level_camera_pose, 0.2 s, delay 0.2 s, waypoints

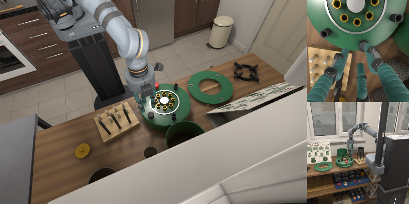R -76 533 360, 1 100 -1, 99 -1 -12, 39. Base. Camera 687, -7 82 57, 100 9 0
R481633340501600499599499488039 B500500500

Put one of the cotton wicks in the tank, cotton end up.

R467622348500600500600500496039
